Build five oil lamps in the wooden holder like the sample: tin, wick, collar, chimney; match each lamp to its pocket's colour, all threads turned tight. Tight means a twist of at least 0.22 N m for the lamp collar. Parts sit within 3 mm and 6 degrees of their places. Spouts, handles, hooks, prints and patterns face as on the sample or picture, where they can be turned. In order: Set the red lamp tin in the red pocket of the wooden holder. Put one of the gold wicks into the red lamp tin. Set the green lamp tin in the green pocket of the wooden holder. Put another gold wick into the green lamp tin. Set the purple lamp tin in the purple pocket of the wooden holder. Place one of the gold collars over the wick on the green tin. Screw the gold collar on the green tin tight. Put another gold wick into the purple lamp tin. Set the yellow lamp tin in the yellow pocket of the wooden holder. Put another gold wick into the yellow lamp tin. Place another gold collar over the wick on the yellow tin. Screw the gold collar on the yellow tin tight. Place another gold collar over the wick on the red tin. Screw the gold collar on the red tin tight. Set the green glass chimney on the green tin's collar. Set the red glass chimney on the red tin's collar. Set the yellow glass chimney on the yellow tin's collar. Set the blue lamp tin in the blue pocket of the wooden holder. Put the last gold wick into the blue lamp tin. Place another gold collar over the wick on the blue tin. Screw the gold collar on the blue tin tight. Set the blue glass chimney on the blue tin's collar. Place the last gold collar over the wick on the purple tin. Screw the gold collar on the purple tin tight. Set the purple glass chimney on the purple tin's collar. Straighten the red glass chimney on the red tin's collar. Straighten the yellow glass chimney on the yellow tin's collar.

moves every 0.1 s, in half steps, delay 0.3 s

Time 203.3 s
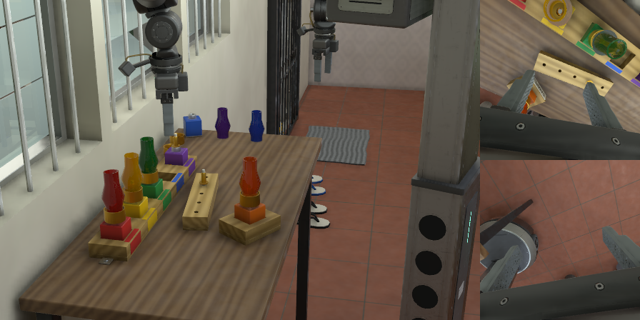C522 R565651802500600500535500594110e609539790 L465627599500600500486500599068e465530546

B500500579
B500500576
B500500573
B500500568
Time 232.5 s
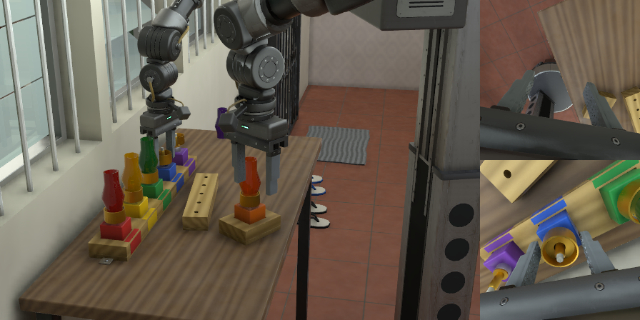C522 R455663646500600500459500409055e482552684 L511627525500600500429500571068e542530483

R500500500500386500500e500498498
R500500500500384500500e500502500
R500500500500384500500e500504500
R502500502500386500500e498502498
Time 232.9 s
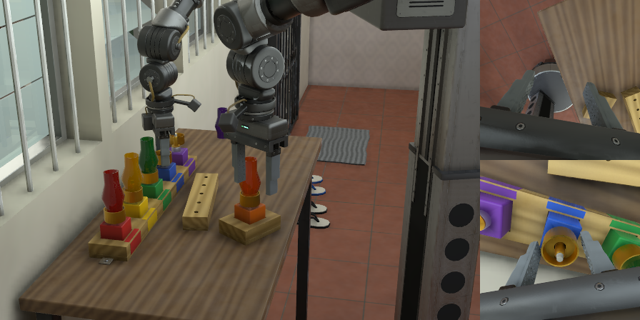C522 R455663647500600500538500408055e482552684 L511627525500600500429500571068e542530483

R502500500500384500500e500500500
R500500500500386500500e500498498
R500500500500386500482e500498498
R500498500500386500500e500496500
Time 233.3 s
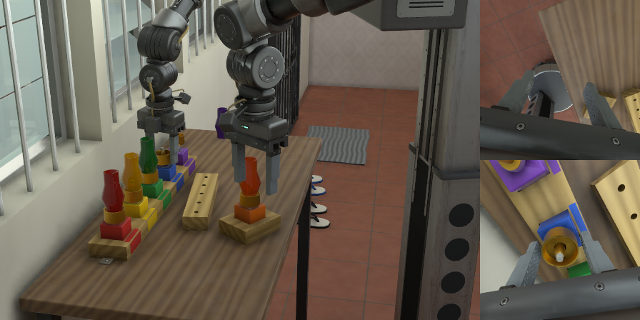C522 R455663647500600500594500465055e482552683 L511627525500600500429500571068e542530483

R500500500500392500500
R500500502500430500500
R500500502500470500500
hold
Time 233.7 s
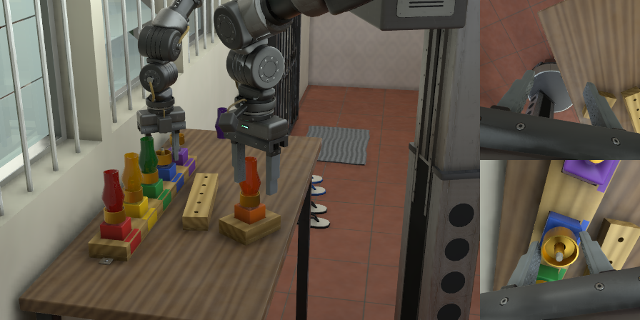C522 R455663646500600500590500544045e482551683 L511627525500600500429500571068e542530483

hold
R500500500500500500490
hold
hold
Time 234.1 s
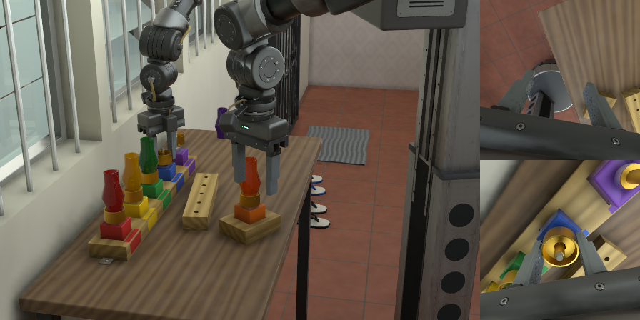C522 R455663646500600500572500570043e482550682 L511627525500600500429500571068e542530483

R500500500500544500500
R500500500500588500500
R500500502500610500500
R500500502500610500500
R500500502500612500500
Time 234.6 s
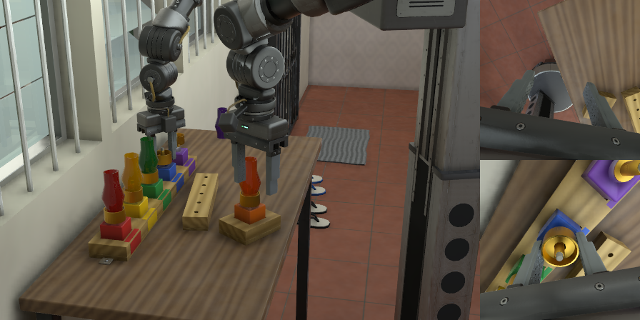C522 R455663646500600500578500562043e482551682 L511627525500600500429500571068e542530483

R500500500500612500500
R500500500500612500500
R500500500500612502500
R500500500500612502500
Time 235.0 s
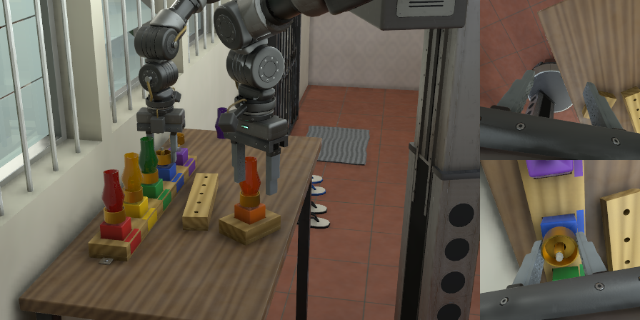C522 R455663647500600500598500480043e483556686 L511627525500600500429500571068e542530483

R500500500500610500500
R500500500500610500500
R500500500500610500500
R500500500500612502500
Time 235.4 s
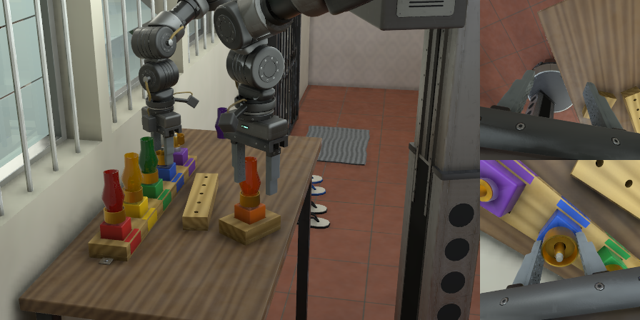C522 R455663646500600500555500416043e485561688 L511627525500600500429500571068e542530483

R500500500500612502500
R500500500500610500500
R500500502500610500500
R500500500500612500500
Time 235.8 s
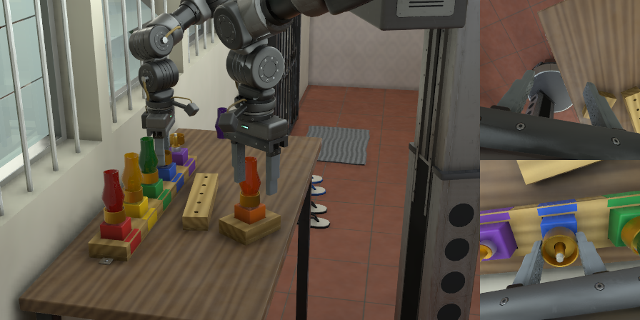C522 R455663646500600500489500401043e487566689 L511627525500600500429500571068e542530483

R500500500500610500500
R500500500500610500500
R500500500500610502500
R500500500500612502500
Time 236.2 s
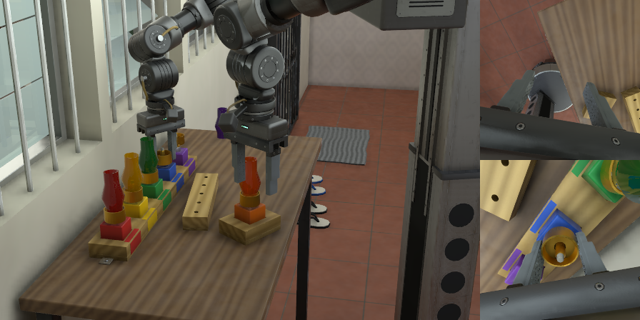C522 R455663646500600500416500445043e490571690 L511627525500600500429500571068e542530483

R500500500500610500500
R500500500498612500500
R500500500500612500500
R500500500500612500500
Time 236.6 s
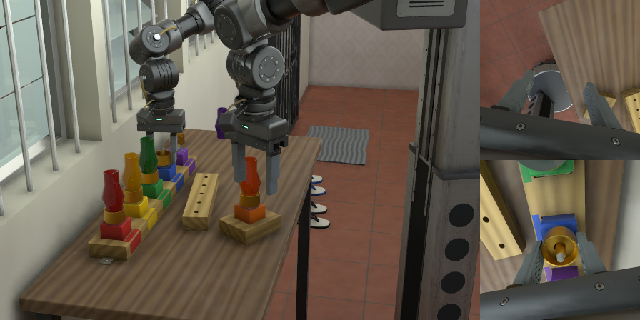C522 R455663647500600501402500519043e492575690 L511627525500600500429500571068e542530483

R500500500500610502500
R500500500500610502500
R500500500500598500512
R500500500500522500500
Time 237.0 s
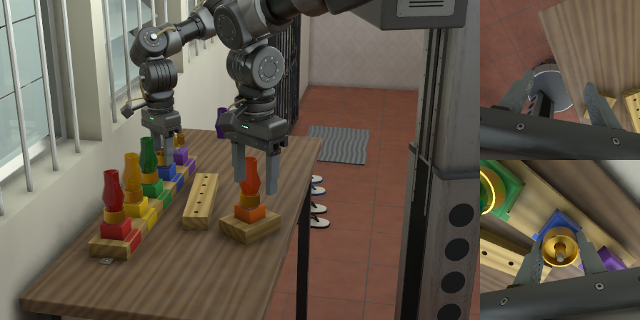C522 R455663647500600500437500578043e495579689 L511627525500600500429500571068e542530483

R500500500500440500500
R500500500500394500500
R500500500500384500500
R500500500500384500500
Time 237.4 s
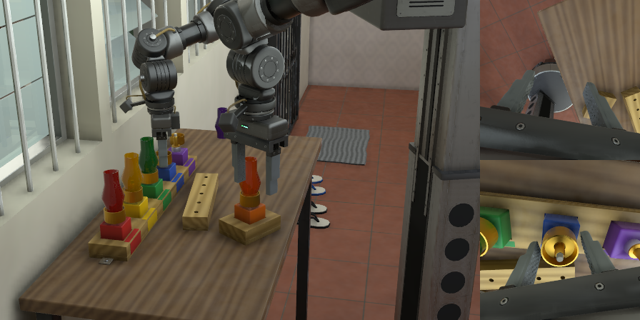C522 R455663646500600500481500598055e497582688 L511627525500600500429500571068e542530483

R500498502500384500500
R500500502500384500500
R500500500500386500500
R500500500500384498500
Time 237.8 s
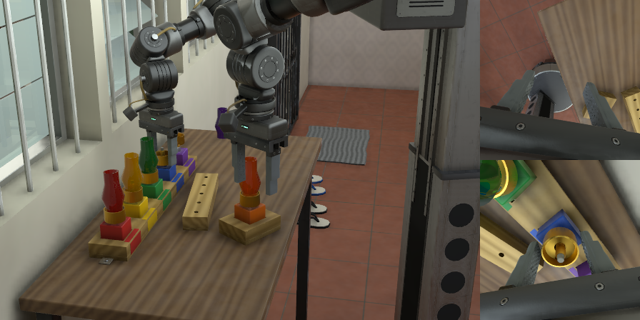C522 R455664646500600501416499554055e494578689 L511627525500600500429500571068e542530483

R500498500500386498500
R500498500500386500500
R500500500500384500500
R502500500500384500500e484474500
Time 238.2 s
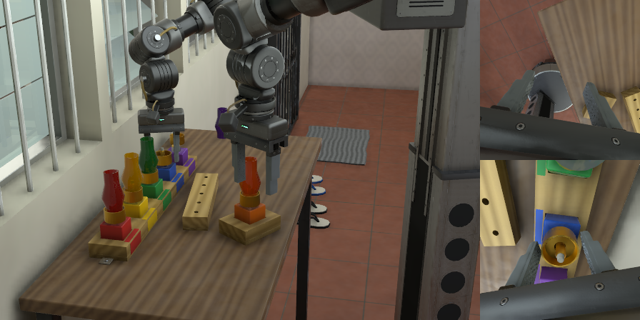C522 R455664647500600500401500486055e492575690 L511627525500600500429500571068e542530483

R500498500500384500500
R500498502500386500500
R500500500500386500500
R500500500500384500500
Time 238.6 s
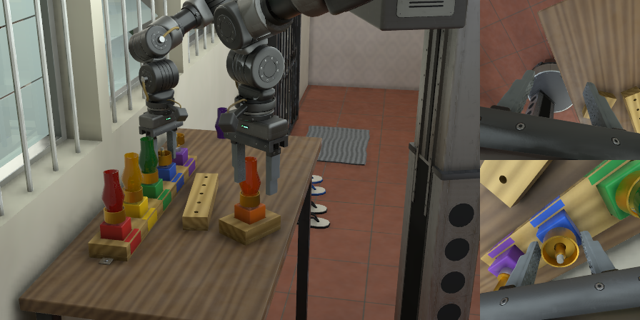C522 R455664646500600500451500413055e489570690 L511627525500600500429500571068e542530483

R500500500500386500500
R500500500500386500500
R500500500500384500500
R500498500500386498500
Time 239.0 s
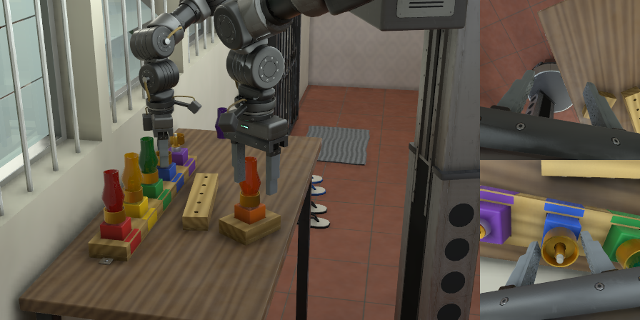C522 R455663647499600500529500404055e487565689 L511627525500600500429500571068e542530483

R500498500500384498500
R500498500500384500500
R500500500500386500500
R500500500500384500500
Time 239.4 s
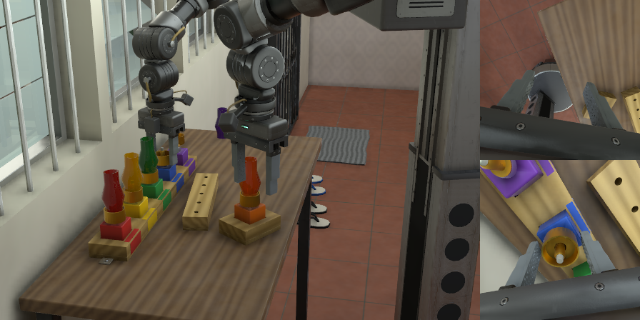C522 R455664647500600500585500447055e484560687 L511627525500600500429500571068e542530483

R502500500500384500482
R500500500500384500500
R500498500500392500500
R500500500500430500500
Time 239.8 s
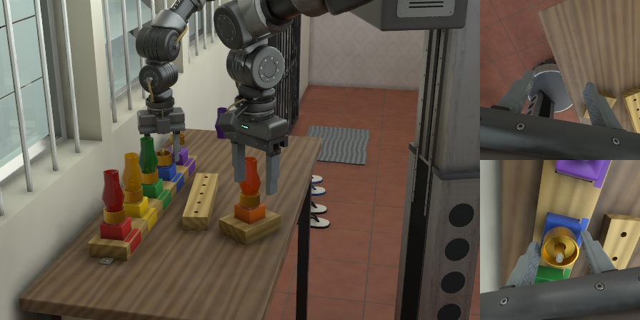C522 R455664647500600500594500535055e483555685 L511627525500600500429500571068e542530483

R500500500500472500500
hold
R500500500500500500490
hold
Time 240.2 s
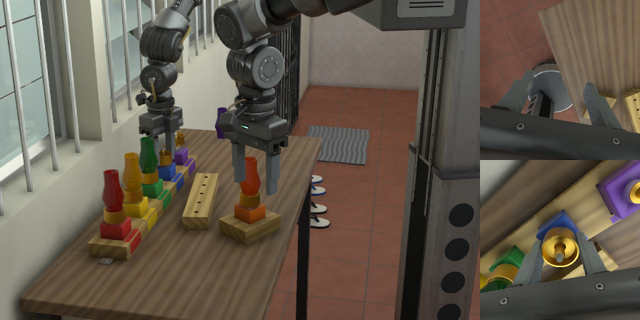C522 R455664646500600500557500582043e482550681 L511627525500600500429500571068e542530483

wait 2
R500500500500544500500
R500500500500590500500
R500500502500614500500
R500500500500616500500
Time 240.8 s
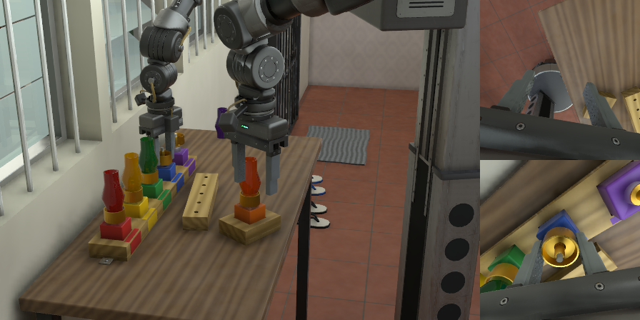C522 R455664646500600500558500581043e482550681 L511627525500600500429500571068e542530483

R500500500500614500500
R500500500500614502500
R500500500498614502500
R500500500498616500500
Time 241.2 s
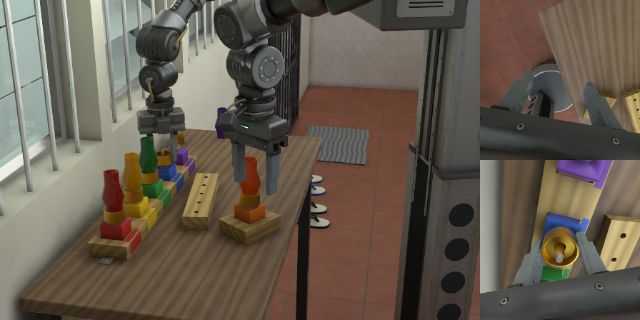C522 R455664646500600501599500516043e483555684 L511627525500600500429500571068e542530483

R500500500498614500500
R500500500500616500500
R500500500500614500500
R500500500500614500500
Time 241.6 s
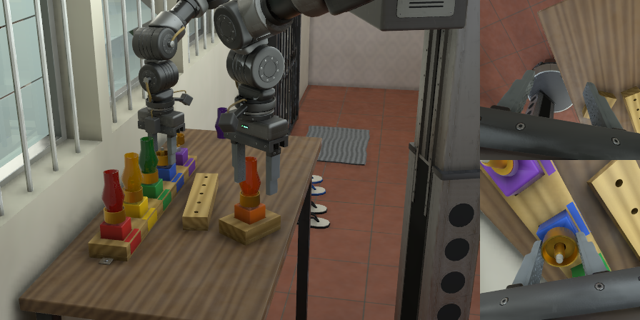C522 R455664647500600500580500440043e484560687 L511627525500600500429500571068e542530483

R500500500500614502500
R500500500500614500500
R500500500500616500500
R500500500500616500500
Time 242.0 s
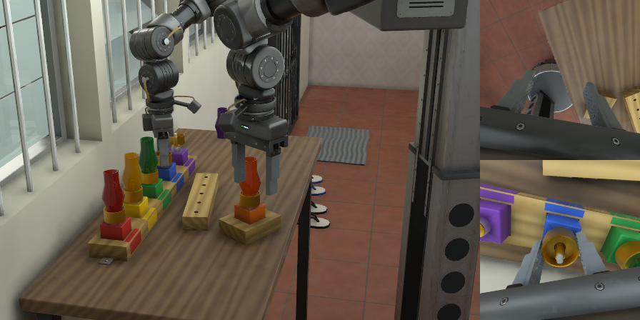C522 R455664646500600500512500401043e487565689 L511627525500600500429500571068e542530483

R500500500500614502500
R500500502500616500500
R500500502500614500500
R500500502500614500500
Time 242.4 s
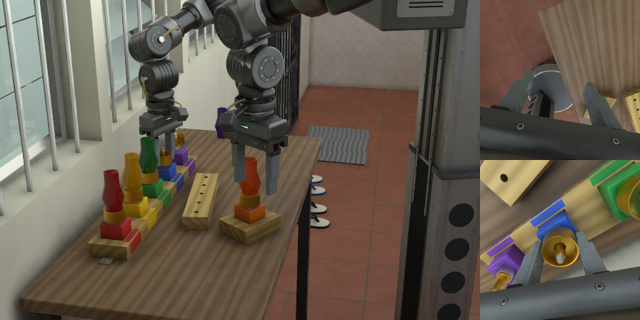C522 R455664646500600500436500423043e489570690 L511627525500600500429500571068e542530483

R500500500500616500500
R500500500500614500500
R500500500500614500500
R500500500500616500500
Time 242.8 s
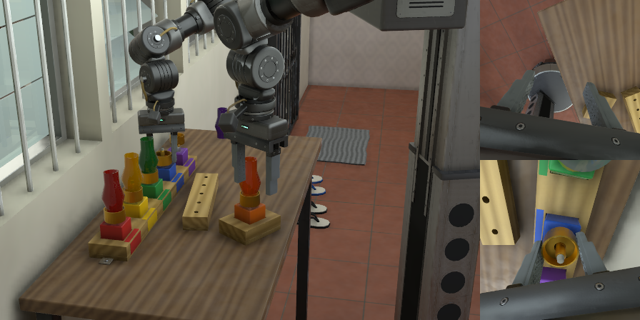C522 R455664646500600500400500493043e492575690 L511627525500600500429500571068e542530483

R500500500500614500500
R500500500500616500500
R500500500500614500500
R500498500500600500512
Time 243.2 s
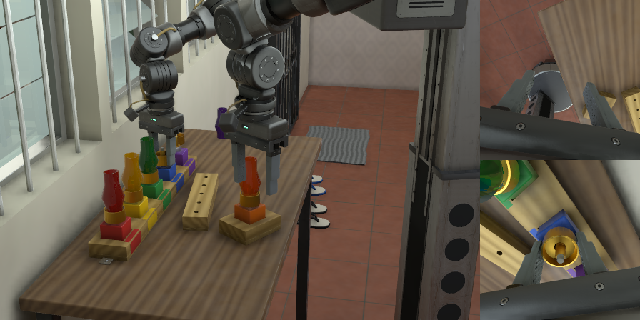C522 R455664646500600500426500567043e494579690 L511627525500600500429500571068e542530483

R500498500500526500500e500498502
R500500500500442500500
R500500500500394500500
R502500502500384500500
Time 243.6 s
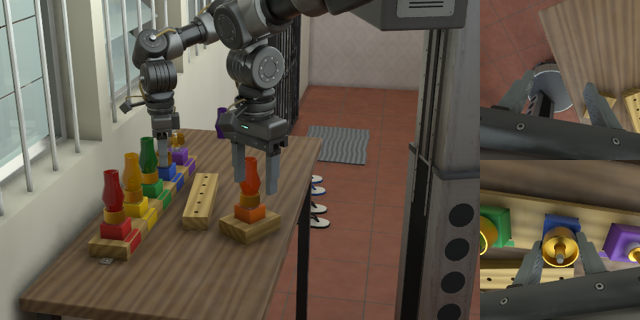C522 R455664646500600500488500599050e497582689 L511627525500600500429500571068e542530483

R500498502500384500500
R500500500500384500500
R500500500500386500500
R500500500500386500500
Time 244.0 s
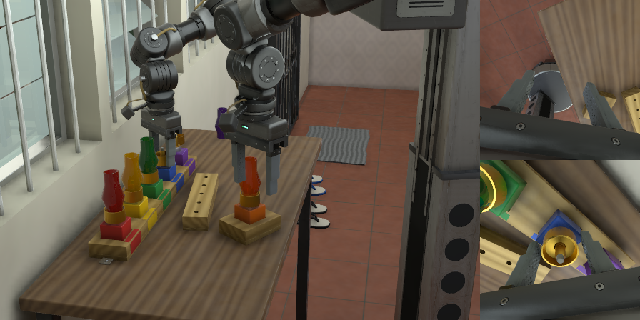C522 R455664647500600500427500568055e495579689 L511627525500600500429500571068e542530483

R500498500500384500500
R500498500500384500500
R500500500500384500500
R500500500500386500500
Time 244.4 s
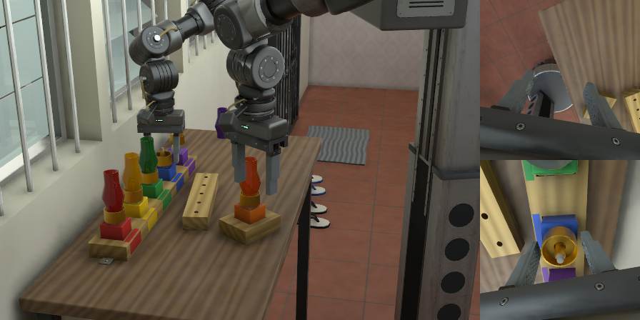C522 R455664647500600500400500494055e492575690 L511627525500600500429500571068e542530483

R500500500500384500500
R500498500500384500500
R500500500500384500500
R500500500500386500500
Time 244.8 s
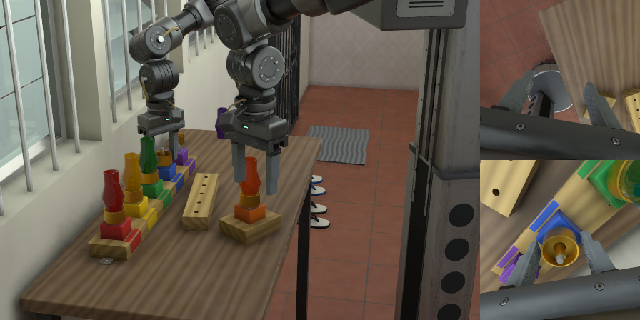C522 R455664646500600500436500423055e490571690 L511627525500600500429500571068e542530483

R500500500500384500500
R502498500500384500500
R500498500500386500500
R500500502500388500500
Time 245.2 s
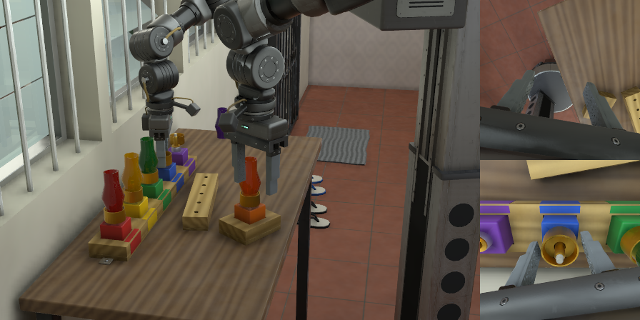C522 R455664646500600500502500400055e488567689 L511627525500600500429500571068e542530483

R500500500500386500500e486468487
R500500500500384500500
R500498500500384500500
R500500502500384500500
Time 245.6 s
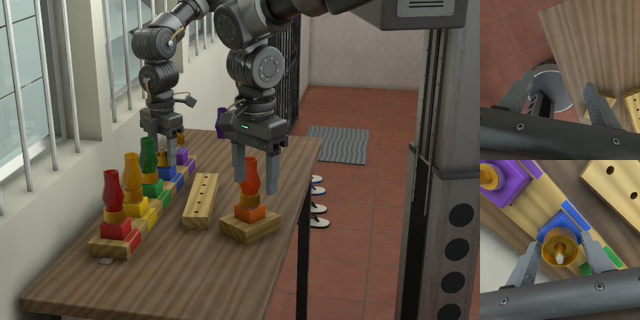C522 R455664647500600500580500440055e485562688 L511627525500600500429500571068e542530483

R500498500500384500500
R500500500500386500481
R500500500500386500500
R500500500500392500500
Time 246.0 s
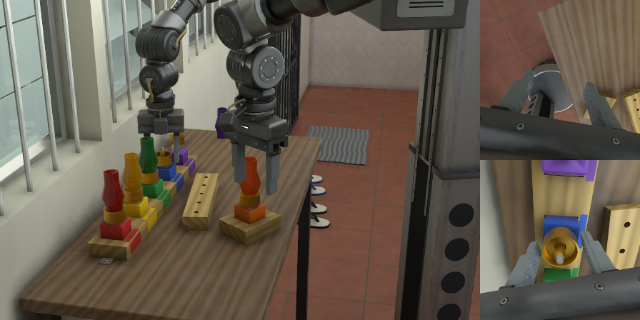C522 R455664647500600500598500518055e483556685 L511627525500600500429500571068e542530483

R502498500500432500500
R500498500500470500500
hold
hold
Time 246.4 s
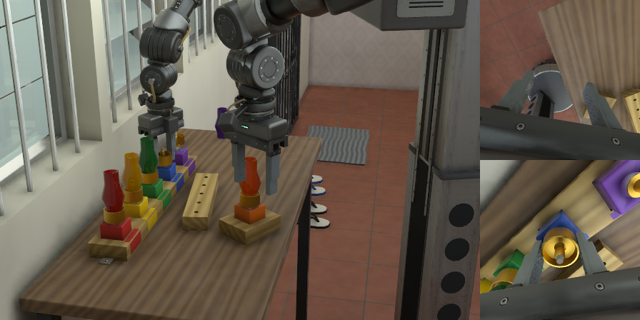C522 R455664646500600500559500581043e482550682 L511627525500600500429500571068e542530483

R502498500500502500490
hold
R500500500
hold
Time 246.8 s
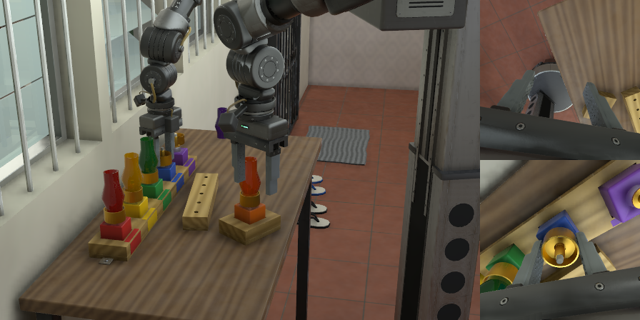C522 R455664647500600500554500584043e482549681 L511627525500600500429500571068e542530483

hold
hold
R502498500500544500500
R500498500500590500500
R500500500500614500500
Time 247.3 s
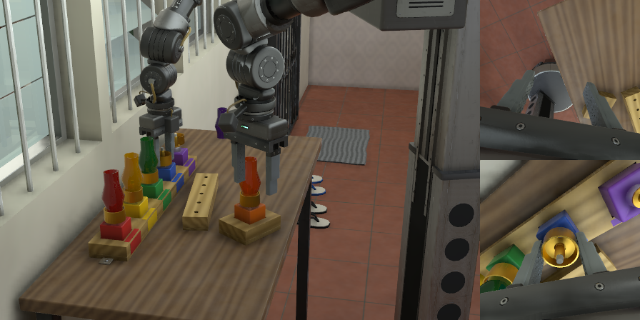C522 R455664646500600500554500584043e482549681 L511627525500600500429500571068e542530483

R500500500500616500500
R502500500500614500500
R500500500498614500500
R500500500498616500500
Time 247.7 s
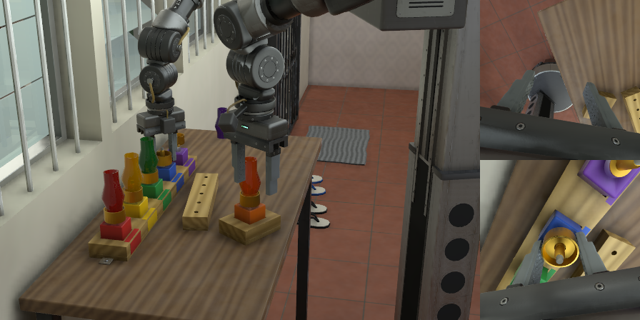C522 R455664646500600500588500547043e482553683 L511627525500600500429500571068e542530483

R500500500500616500500
R500500500500614500500
R500500500500614502500
R500500500500614502500
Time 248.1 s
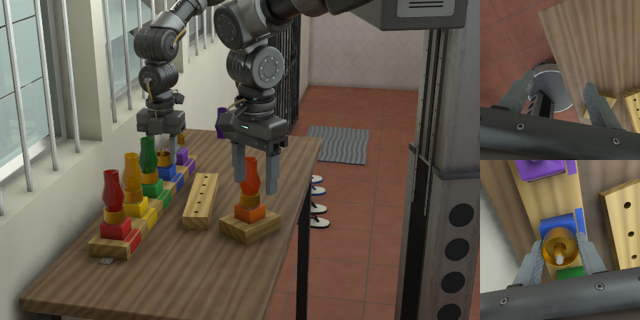C522 R455664647500600500595500469043e484559686 L511627525500600500429500571068e542530483

R500498500500616500500
R500500500500616500500
R500500500500616500500
R500500500500614502500
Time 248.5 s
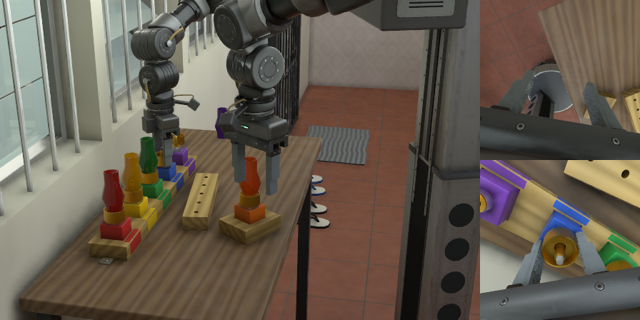C522 R455664646500600501543501410043e486564688 L511627525500600500429500571068e542530483

R500500500500614502500
R500500500500614500500
R500500502500616500500
R500500502500616500500
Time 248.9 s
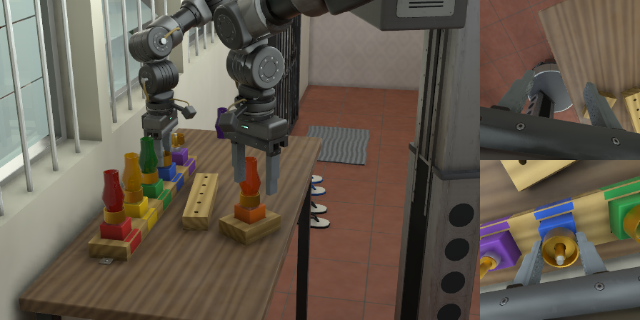C522 R455664646500600500464500407043e488569689 L511627525500600500429500571068e542530483

R500500500500616502500
R500500500500616500500
R500500500500614500500
R500498500500614500500
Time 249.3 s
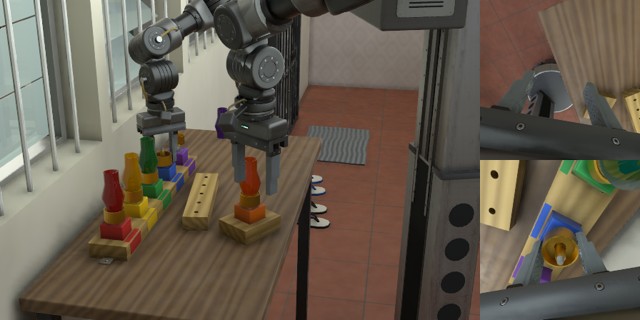C522 R455664646500600500408500461043e491573689 L511627525500600500429500571068e542530483

R500500500500616502500
R500500500500616502500
R500500500500616500500
R500498500500614500500
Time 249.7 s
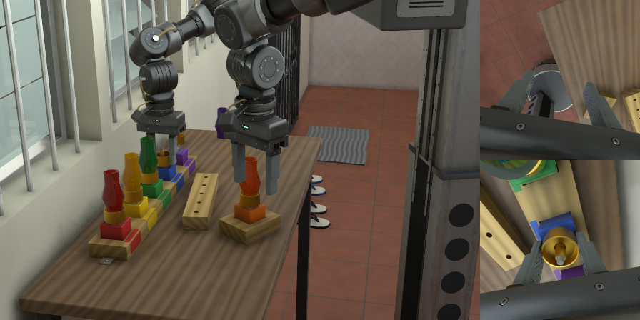C522 R455664646500600500408500540043e494577689 L511627525500600500429500571068e542530483

R500500502500598500512
R500500502500526502500
R500500500500444500500
R500498500500398500500
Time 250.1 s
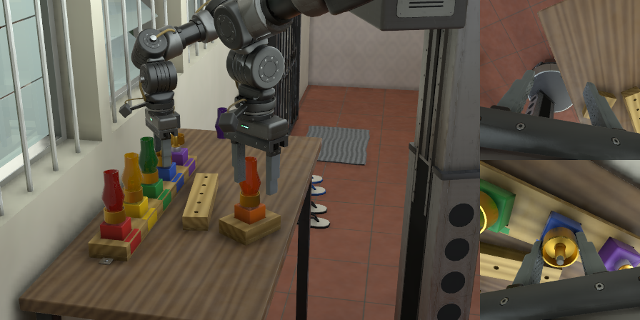C522 R455664646500600500466500594043e496581688 L511627525500600500429500571068e542530483

R500500500500386500500
R502500500500388500500
R500498500500388500500
R500500500500388498500
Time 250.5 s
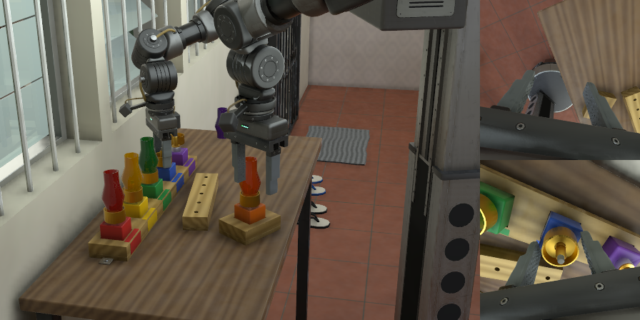C522 R455664646500600500450500587055e496581689 L511627525500600500429500571068e542530483

R500500500500386498500
R500500500500388500500e484474502
R500498500500388500500
R500498502500388500500
